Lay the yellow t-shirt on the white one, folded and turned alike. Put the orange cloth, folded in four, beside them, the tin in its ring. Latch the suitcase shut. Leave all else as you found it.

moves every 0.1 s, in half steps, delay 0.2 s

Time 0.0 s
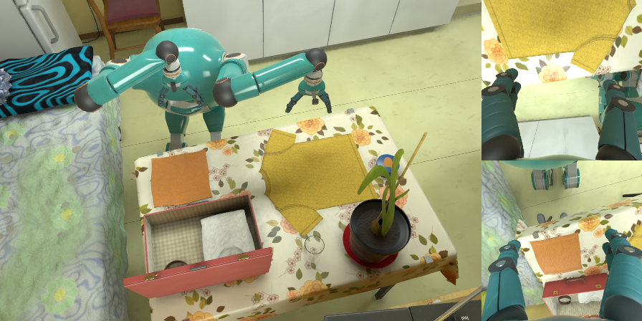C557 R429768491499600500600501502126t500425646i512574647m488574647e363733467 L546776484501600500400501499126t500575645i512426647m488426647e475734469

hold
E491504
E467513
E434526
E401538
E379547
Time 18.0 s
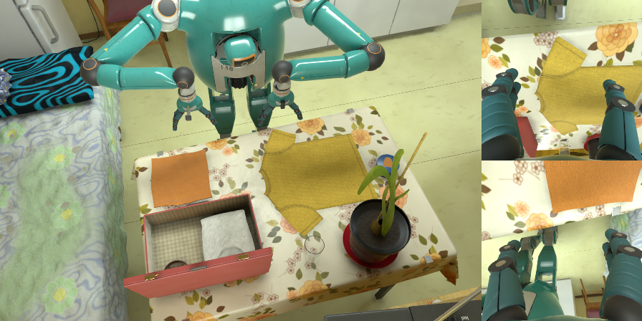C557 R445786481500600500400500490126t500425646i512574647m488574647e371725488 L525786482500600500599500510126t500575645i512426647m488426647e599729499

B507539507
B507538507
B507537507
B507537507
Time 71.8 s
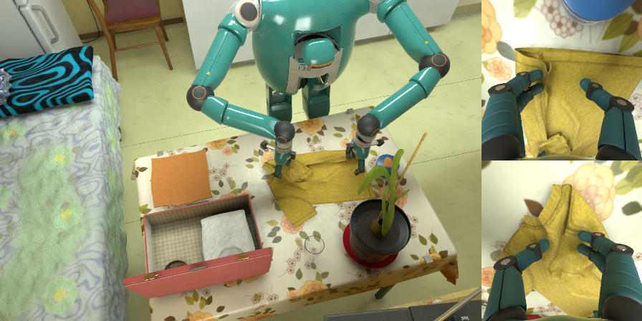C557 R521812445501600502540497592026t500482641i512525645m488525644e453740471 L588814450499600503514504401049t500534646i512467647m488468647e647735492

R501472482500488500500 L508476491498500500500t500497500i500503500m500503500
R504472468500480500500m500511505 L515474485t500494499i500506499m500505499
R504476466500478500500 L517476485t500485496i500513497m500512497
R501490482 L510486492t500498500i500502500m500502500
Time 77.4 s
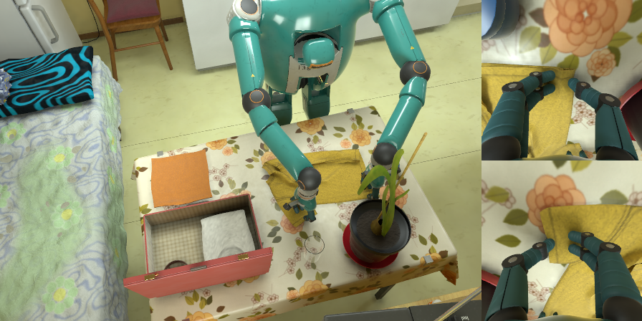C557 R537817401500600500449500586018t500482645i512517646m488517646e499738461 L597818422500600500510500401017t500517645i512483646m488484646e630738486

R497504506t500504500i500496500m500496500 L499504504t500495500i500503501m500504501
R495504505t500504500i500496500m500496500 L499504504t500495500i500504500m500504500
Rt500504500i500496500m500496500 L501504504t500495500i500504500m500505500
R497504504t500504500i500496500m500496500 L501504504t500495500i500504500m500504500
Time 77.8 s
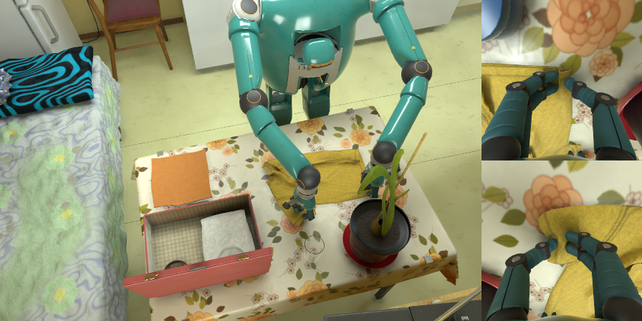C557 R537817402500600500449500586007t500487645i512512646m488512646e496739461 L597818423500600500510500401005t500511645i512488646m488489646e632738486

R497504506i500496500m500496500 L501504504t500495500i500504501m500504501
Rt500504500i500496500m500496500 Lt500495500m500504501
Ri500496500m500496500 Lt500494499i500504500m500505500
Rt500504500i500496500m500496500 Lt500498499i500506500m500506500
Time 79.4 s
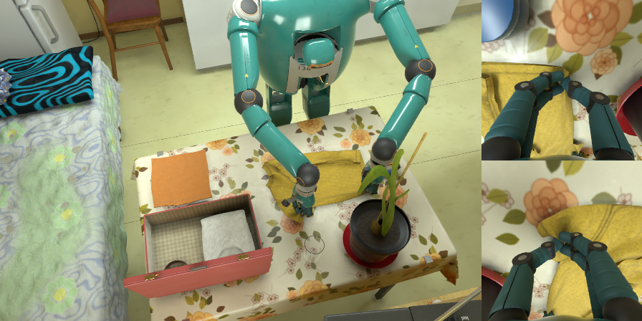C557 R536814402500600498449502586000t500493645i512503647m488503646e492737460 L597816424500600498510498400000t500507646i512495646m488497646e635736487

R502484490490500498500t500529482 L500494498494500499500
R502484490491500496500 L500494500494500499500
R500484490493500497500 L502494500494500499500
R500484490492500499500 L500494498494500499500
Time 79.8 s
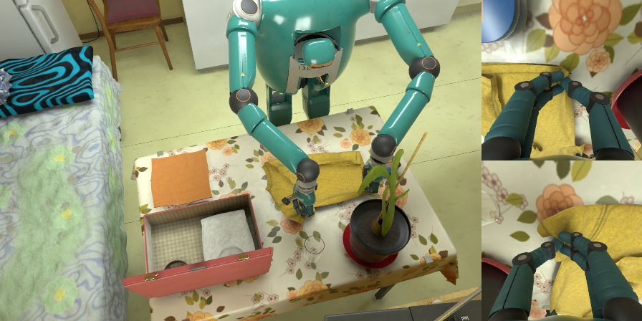C557 R537810400502600491449509585000t500493645i512503647m488503646e488735460 L597814424501600493510493401000t500507646i512495646m488497646e637734487

R501488492494500499500 L500496498494500499500
R501496496496500499500
hold
hold
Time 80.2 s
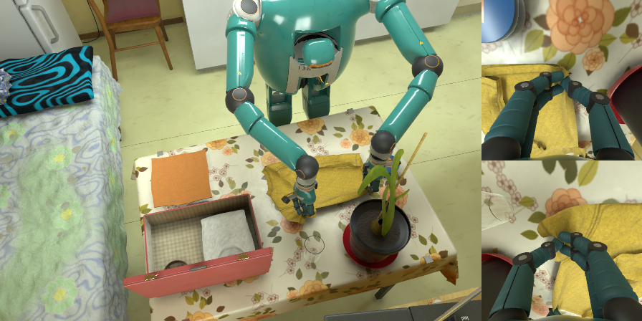C557 R537807398503599486449513585000t500493645i512503647m488503646e486734459 L597813423502599489510489401000t500507646i512495646m488497646e639734488

hold
hold
R499492508496504497500 L500500502494498499500
R497484514491510494500 L499500504490498498500
R497482518489512494500 L497498504488500500500
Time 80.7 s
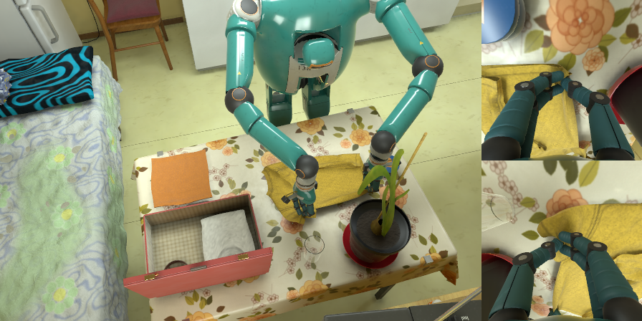C557 R537807398503599485450515585000t500493645i512503647m488503646e484733460 L597813423502599488510487401000t500507646i512495646m488497646e640734488

R496484520489510494500 L497500504486500499500
R496486522491510494500 L499500504486500497500
R496486522491512492500 L499500504486500497500
R496488522489512492500 L499500504486500499500
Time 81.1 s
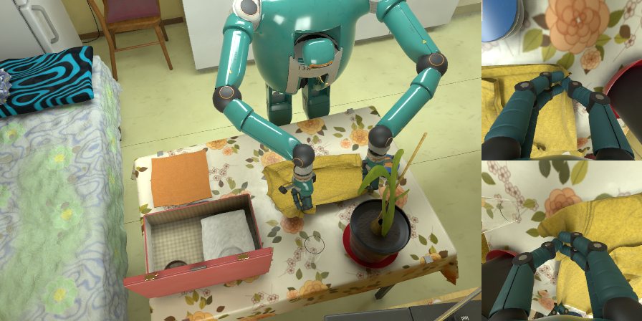C557 R536803403506597476458524588000t500493645i512503647m488503646e474732461 L597813424504597478510477403000t500507646i512495646m488497646e644733490

R496492522489510494500 L497500506488500500500
R496492522489510494500 L499500506488500500500
R497494524491510492500 L501502504486498499500
R497496524491512492500 L499502504486498497500
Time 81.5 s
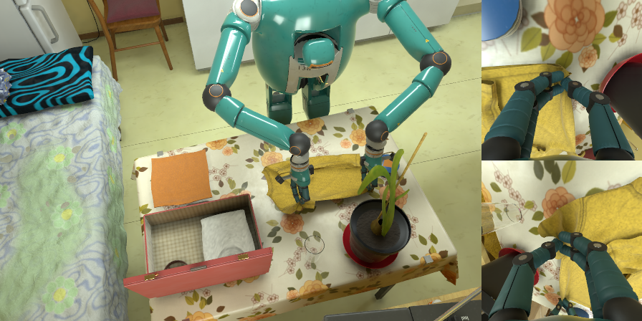C557 R535800407509594467467534588000t500493645i512503647m488503646e466732463 L597812424504595468510467406000t500507646i512495646m488497646e647734492

R497496524489512494500 L497502504486500497500
R496498524489510494500 L499502504488500500500
R496502524491510494500 L499502506488500500500
R496502524489510494500 L499502506486500497500
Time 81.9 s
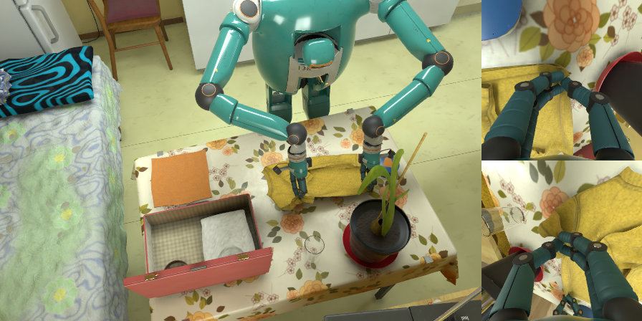C557 R535799413511591459477542588000t500494645i512503647m488503646e461733465 L597813425506591458510458410000t500507646i512495646m488497646e649735494

R497506524489510492500 L499502504486500497500
R498508522489512492500t500528482 L499502504486500499500
R496508522489512494500 L499504504486500499500e507506507
R496510522489510494500 L501506506486498497500
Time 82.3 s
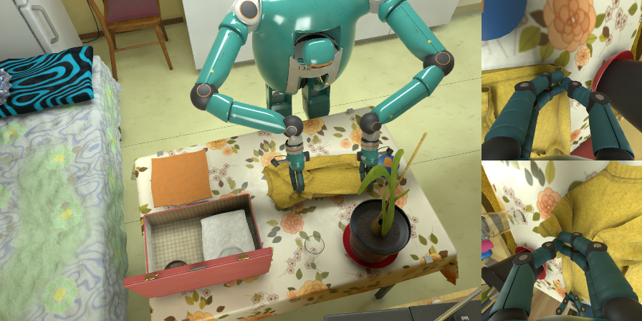C557 R534800418512586451487550585000t500494645i512503647m488502646e457737468 L596813426507586449510448415000t500507646i512495646m488497646e651737496

R498512520489510494500 L499502504486498497500
R498516520491512494500 L499506504488500500500
R499516518489512494500 L499506504488500500500
R499520516489510494500 L499506504486500497500
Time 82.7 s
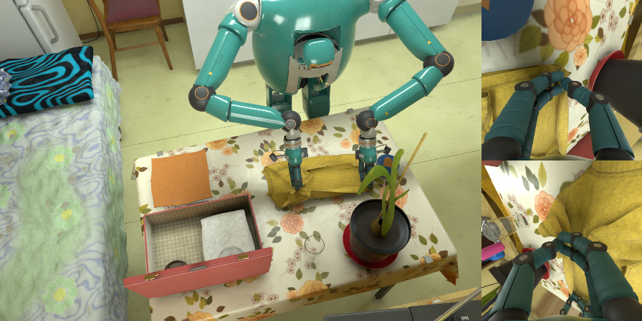C557 R533802422512582443497557582000t500494645i512503647m488502646e455742471 L596814427508580440510440421000t500507646i512495646m488497646e652739497

R499522516489510494500e498522512 L499504504486500497500
R497522514489512494500e500518508 L499506504486500499500
R501522515489510492500e506508501 L499506504486500499500
R510522514491506492500e522462472 L499506504490500498500
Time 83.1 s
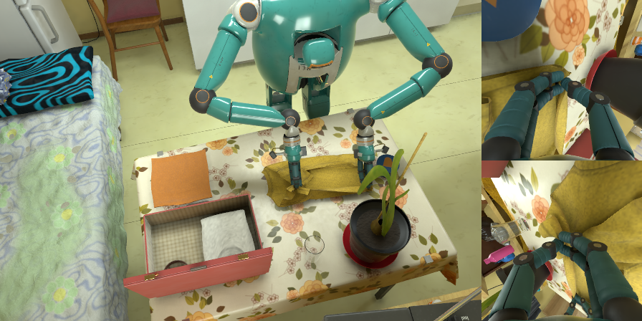C557 R533807425511576436506564576000t500495645i512503647m488502646e455747473 L596814427509573432509432428000t500507646i512495646m488497646e653743499

R507516505493506495500e543412445 L500502500492498499500
R504514503494506497500e567390437 L500504500492498500500
R496512501496506497500e571398448 L500506502494500501500
R490506498498504500500e544440474
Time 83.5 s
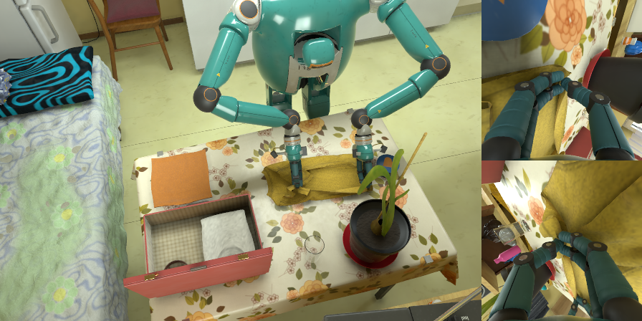C557 R534811427511571431513568572000t500495645i512503647m488502646e464732464 L596815427510568427510427433000t500507646i512495646m488497646e653746501

hold
hold
hold
hold
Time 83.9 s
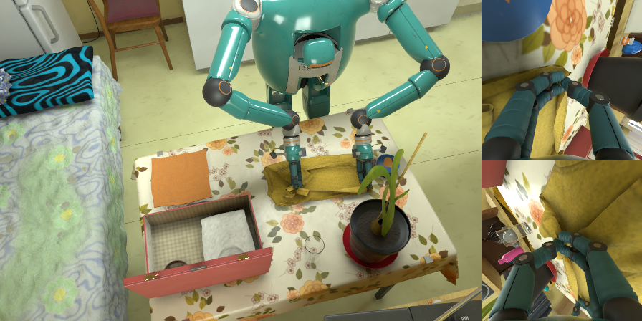C557 R533812427510570430515569571000t500495645i512503647m488502646e469724461 L596816428510567426509426434000t500507646i512495646m488497646e653747501

hold
hold
R499498504502500500500 L499498504
R499496508504500501500 L499496506
R500494510506500501500 L500498508
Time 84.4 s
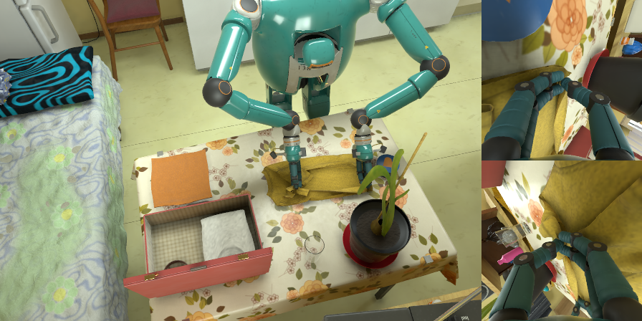C557 R533812427509571430514569571000t500495645i512503647m488502646e469724461 L596816428510567427509426434000t500507646i512495646m488497646e653747501

R500496512 L500498508
R500498512504500501500 L500500508
R498500510506500501500 L499500508
R500500510 L498500510
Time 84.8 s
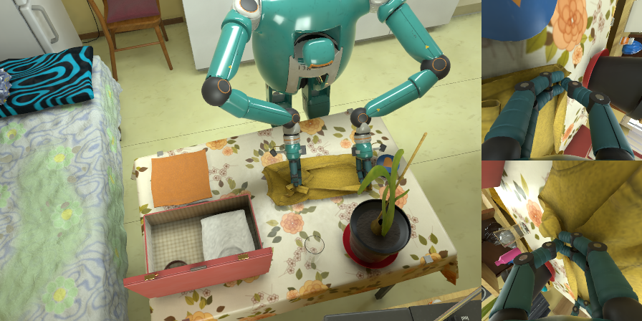C557 R532811430509573432514566574000t500495645i512503647m488502646e468723461 L596815429510567426509426434000t500507646i512495646m488497646e654747502

R500502512504500499500 L498502510
R500506512506500499500 L499504508
R499506508 L499504508
R501504506502500500500
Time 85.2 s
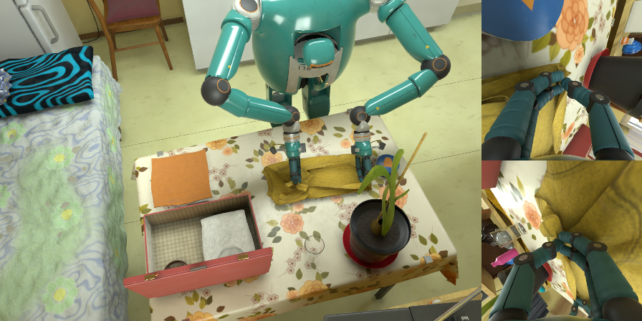C557 R532811432509576435514563576000t500495645i512503647m488502646e468723461 L596815431510567427509426434000t500507646i512495646m488497646e654747502

hold
hold
hold
R499498504502500500500 L499498506
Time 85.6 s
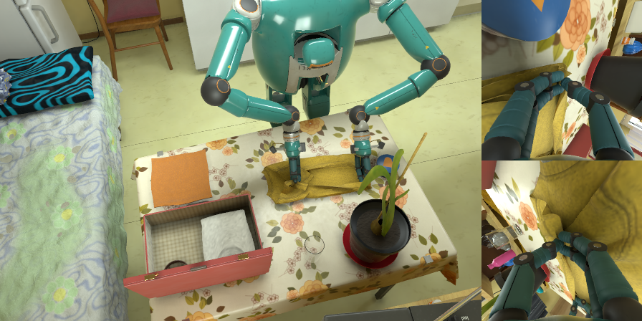C557 R532812433509577436514562577000t500495645i512503647m488502646e468723461 L596816432510567427509426434000t500507646i512495646m488497646e654747502

R499496508 L498498510
R498496510504500501500 L500498512
R500498512e505490497 L498500512
R500498512504500501500 L498500512
R500500512 L498502512
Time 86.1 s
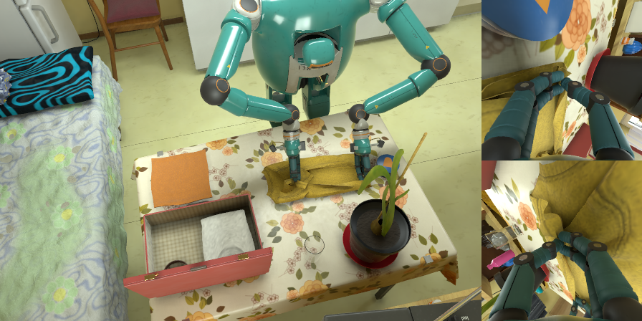C557 R532811435509578438513561578000t500495645i512503647m488502646e468721460 L595815434510567427509426434000t500507646i512495646m488497646e655748503

R500502510504502501500 L498502510
R500504510 L498502510
R499502506502500500500
R500500502
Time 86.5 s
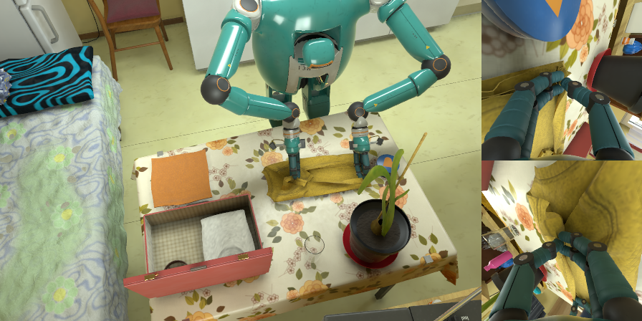C557 R532811438508580440514559580000t500495645i512503647m488502646e468721460 L595815437510567427509426434000t500507646i512495646m488497646e655748504

hold
hold
R500498498504500501500t500524485i500481489m500483490 L500498498504500499500t500473483i500519489m500519489
R501494496506500501500t500509493i500495495m500497496 L501494496508500500500t500489492i500506495m500505495
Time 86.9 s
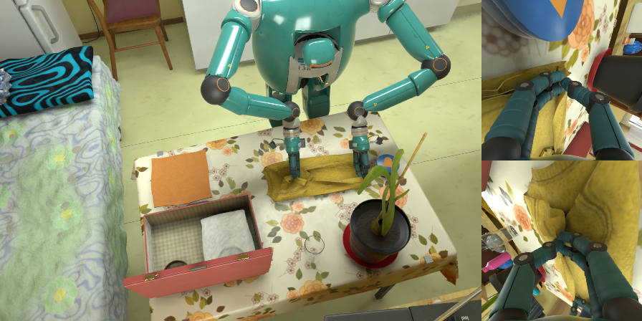C557 R532811438508580441513558580000t500495645i512503647m488502646e468721460 L595816437510567427509426434000t500507646i512495646m488497646e655748504

R499492494508500501500t500490499i500512499m500513500 L501492494510500502500t500508498i500490499m500488499
R499494494508500500500t500483501i500517500m500518501 L501494494512500502500t500515500i500484501m500483501
R499494494508500500500t500481502i500518501m500520502 L501494496512500502500t500517501i500483502m500482502
R499494494508500501500t500489502i500511501m500512501 L501492494510500502500t500511501i500489501m500489501
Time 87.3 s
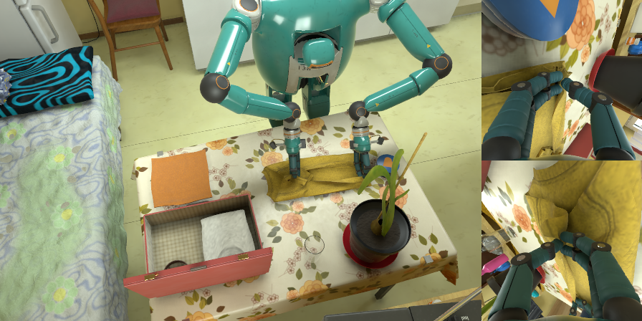C557 R532810437508583445513554583006t500488644i512512645m488511645e468718460 L595814436509572432510431428007t500512644i512488645m488488645e655745502

R499496494508500501500t500496501i500504501m500504501 L501494494510500502500t500504500i500496500m500496500
R499496496508500501500t500501500 L501494494512500502500
R499494496510500502500t500501500i500499500m500499500 L501494496512500502500t500499500i500501500m500501500
R501494496510500502500 L500494498512500500500
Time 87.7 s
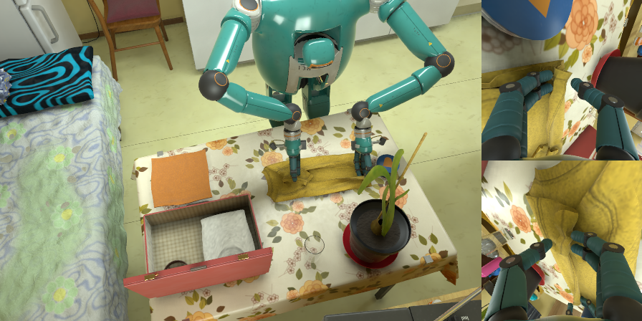C557 R532809436507586450513549586028t500477646i512522647m488522647e467716460 L595813435508578438511437423027t500523645i512478646m488478647e655742500

R502498502510500502500 L500496502512500500500
R502500511510500502500e506486499 L499498508514500503500
R501500515510500500500e506486499 L498502512516500503500
R503500515512500500500e504490499 L498500510516500501500
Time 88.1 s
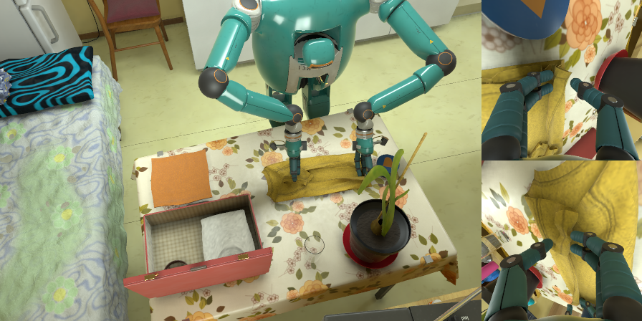C557 R532809437506590457512542590026t500478645i512521647m488521647e468713460 L595812436507584446511445417026t500522645i512479646m488479647e655739499

R501504516514500503500 L496502511518500501500
R502500513512500502500 L496500509516500503500
R502500513512500502500 L498502512516500503500
R501502515512500502500 L500502512518500503500
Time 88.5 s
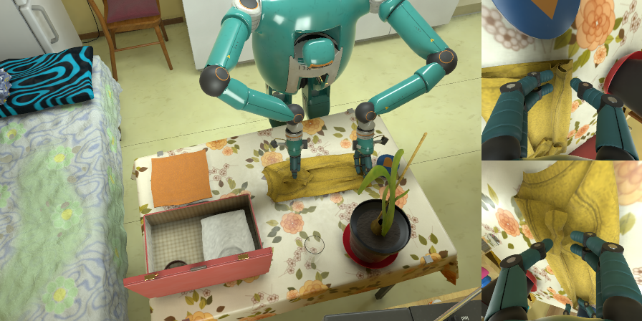C557 R532809441505594465512534593026t500478645i512521647m488521647e469711460 L594813439506590457512456411026t500522645i512479646m488479647e654737498

R501502515512500500500 L498502512516500501500
R502502513510500500500 L498502510514500501500
R501500506506500501500 L499500506510500502500
R502500502
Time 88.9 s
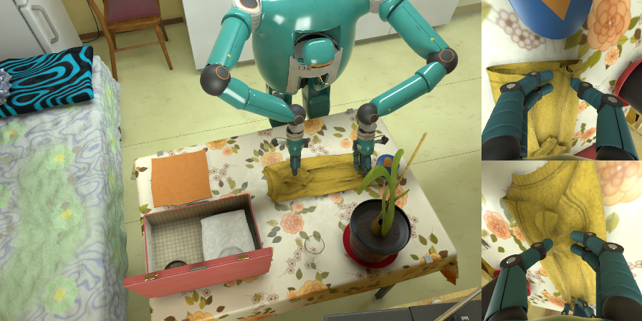C557 R533809444504596473512526596026t500478645i512521647m488521647e469710460 L594813442505595468512467406026t500522645i512479646m488479647e653735496

L500500500
hold
hold
hold
R497498485510498502500 L501498494512500502500
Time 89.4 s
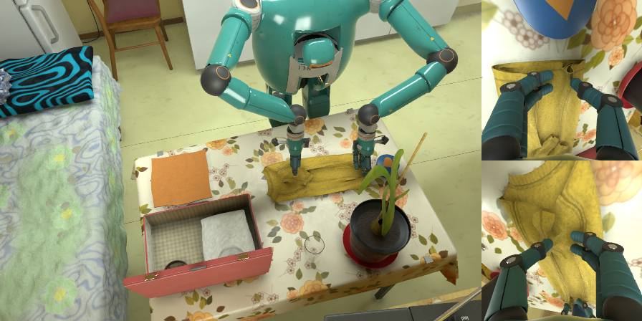C557 R533809444504597474511525596026t500478645i512521647m488521647e470710460 L594813442504595469513469406026t500522645i512479646m488479647e653735496

R493494470520496504500 L503496486524500503500
R493492462522496504500 L503492482526500503500
R493494464524496504500 L501494482526500503500
R495492464524494504500 L503494482528500503500
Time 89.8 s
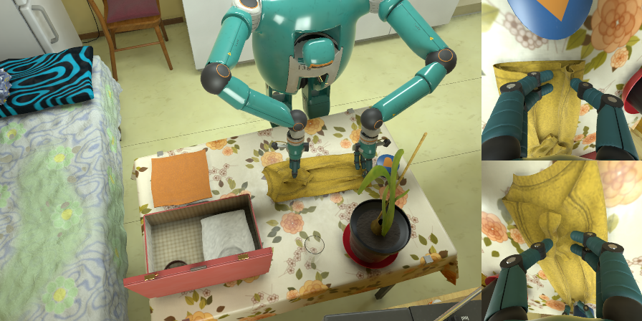C557 R531809439502599485509514599026t500478645i512521647m488521647e470709459 L594812440502598483513482402026t500522645i512479646m488479647e650733494

R494492466522494504500 L501494484528500505500
R498502479520498502500 L502502490524500504500
R500510492520500504500 L501508494520500502500
R501512496520500504500 L501510496518500501500
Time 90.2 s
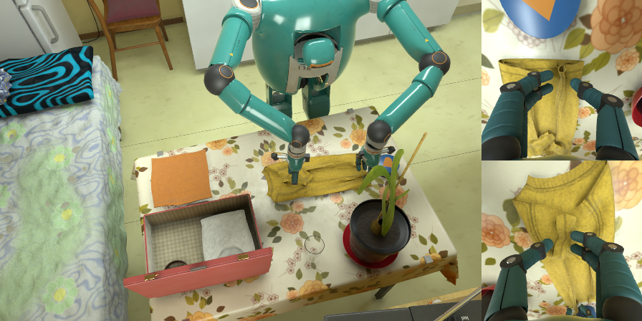C557 R531808433500600502506498600026t500478645i512521647m488521647e473711459 L594812437499600503513503401026t500522645i512479646m488479647e643733490

R501512496520500504500 L501508496518500501500
R501514496520500504500 L501510496520500502500
R500512498518500503500 L500510498518500503500
R500508510510500502500 L499506506510500502500
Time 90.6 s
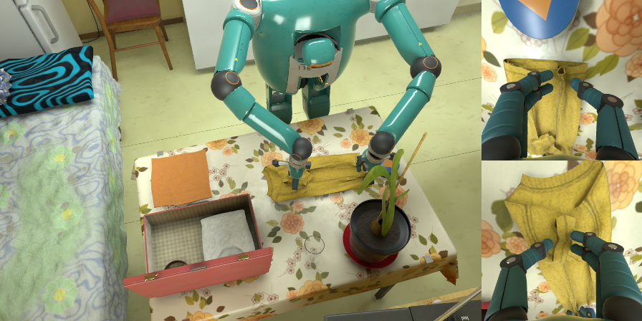C557 R531810432497598518506482598026t500478645i512521647m488521647e478717458 L595814437498598518513518402026t500522645i512479646m488479647e635735487

R502504523 L500502512
R501500527 L497500516
R501500527e496486499 L497502518
R501502527e496488499 L499502518
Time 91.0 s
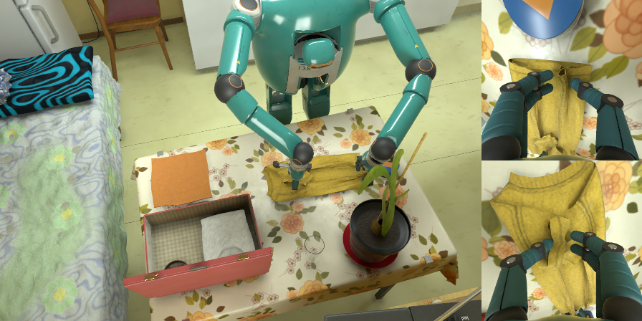C557 R531811436496597522506478597026t500478645i512521647m488521647e479718458 L594815439497597522513522403026t500522645i512479646m488479647e635736487

R503502527 L499500516
R501502527 L497500516
R501500525 L497500516
R501500527 L497502516
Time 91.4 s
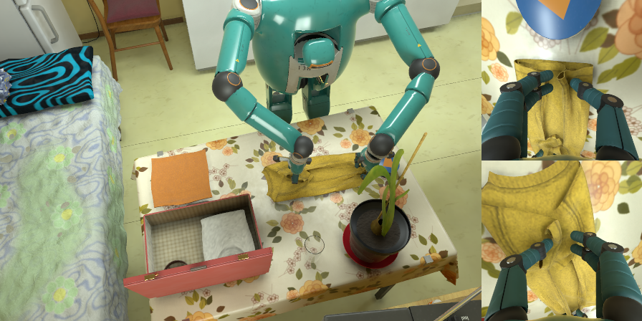C557 R531812442496597522506478597026t500478645i512521647m488521647e477715458 L594815443497598522513522403026t500522645i512479646m488479647e638736488

R503502527 L497502516
R503502527 L497500516
R501498525500498500500 L499496516e514492503
R497482518494492499500 L503482517494498499500e527480507
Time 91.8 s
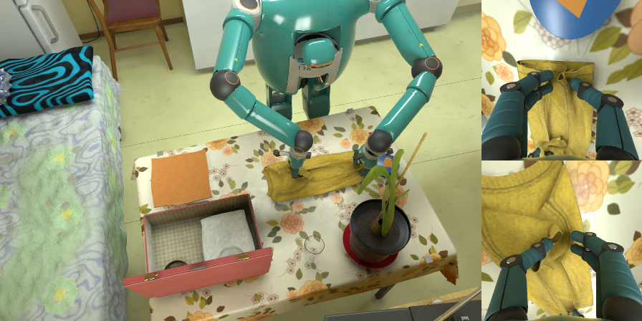C557 R532812448496597522506478597026t500478645i512521647m488521647e476715458 L593815446497598522513522403026t500522645i512479646m488479647e640737489

R494464511489488496500 L509464518488500498500
R492454509487486495500 L510454520486500499500
R490458510487484495500 L510456520486500499500
R490458508487484495500 L511456518486500497500
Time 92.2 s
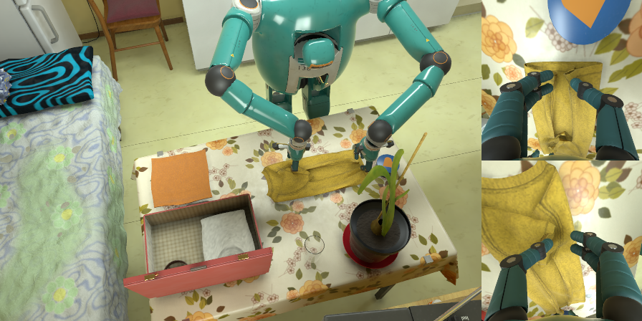C557 R531805451497599515498485599026t500478645i512521647m488521647e472708459 L594808450498599514513515402026t500522645i512479646m488479647e648732492

R493456507486484497500 L511456518486500497500
R492456509486484497500 L511456518486500497500
R492460509489486496500 L511458516488500500500
R495476505493492497500 L506474511494500501500
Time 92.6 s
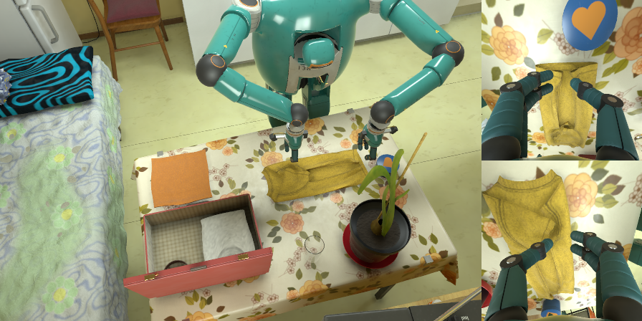C557 R529796453499600503485497599026t500478645i512521647m488521647e466700462 L597798454500600503514503401026t500522645i512479646m488479647e657725496

L501492504498500500500
hold
hold
R521498496500486500500t500497500i500503500m500503500 L507498505
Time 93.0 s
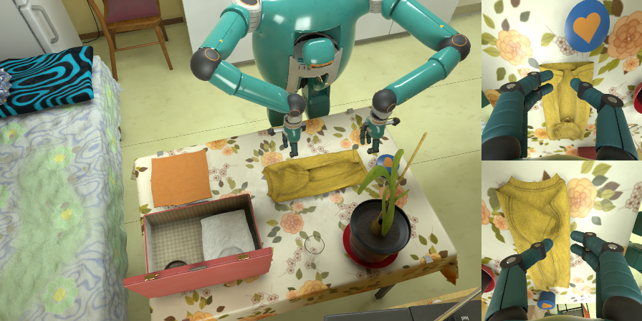C557 R528793453500600500482500598026t500478645i512521647m488521647e464698463 L598795455500600500514500401026t500522645i512479646m488479647e659724498

R544498494502474502500 L514498511
R554500494502472502500e554502484 L518498514
R554502494500472500500i500501500 L519496516
R554502494500470500500 L521494518
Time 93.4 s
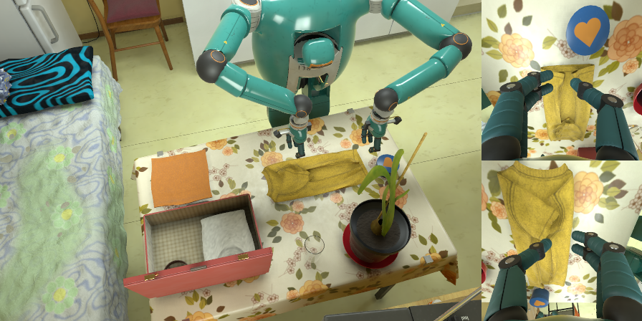C557 R536793452499600501467499594031t500475646i512524647m488524647e471698460 L600795457500600500514500401026t500522645i512479646m488479647e661723500

R556502496500470502500 L523494521
R556504496500472502500 L525494521
R556504496502472500500 L526494521
R555504498502472500500 L528494522
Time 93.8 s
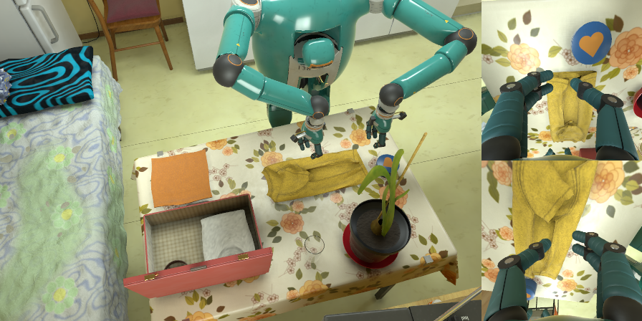C557 R548793451498600500447499585032t500475646i512524647m488524647e483701458 L605793461500600500514500401026t500522645i512479646m488479647e666721504

R555506498500470502500 L528494524
R555506498500470502500 L530494526
R553506500500472500500 L532494526
R551508500500472500500 L532494526
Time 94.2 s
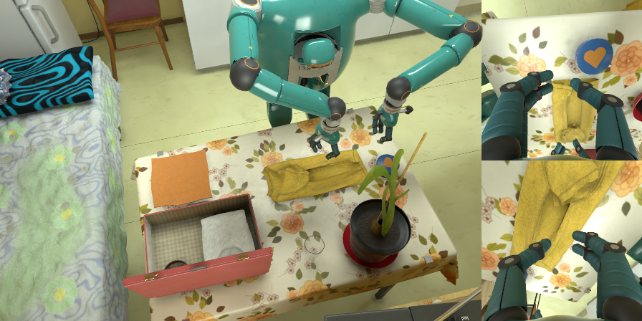C557 R560794450497600501429497570032t500475646i512524647m488524647e495704457 L612792467500600499514500401026t500522645i512479646m488479647e672719510

R551510500500472500500 L530494526
R551510501500472500500 L530492526
R549510501500470500500 L530492526
R545512500500470502500 L532494524
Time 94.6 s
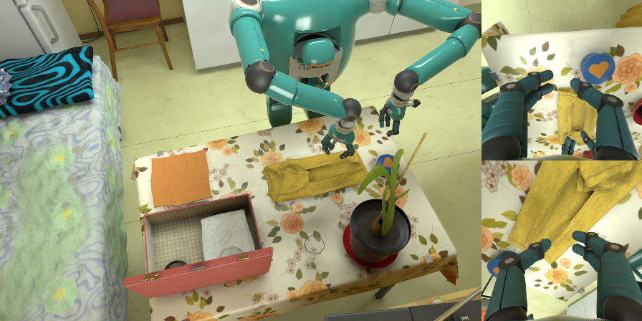C557 R572796450497600501415497553032t500475646i512524647m488524647e506708458 L619790472500600500514500401026t500522645i512479646m488479647e677716518

R543514500500472502500 L532494524
R540516502500472500500 L530492526e516478534
R538516501500472500500 L528492524
R535516500500472500500 L526494523
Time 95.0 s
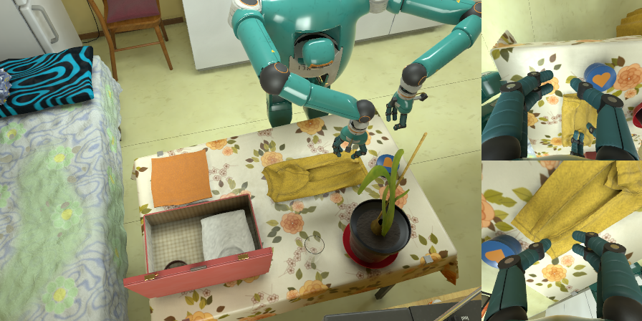C557 R582800450495600500405496530032t500475646i512524647m488524647e516713460 L626788479500600499514500401026t500522645i512479646m488479647e681713526

R532516502500472500500 L526496523
R528520501500470502500 L526494521
R524522501500470502500 L525494519
R520522502500472500500 L521496518
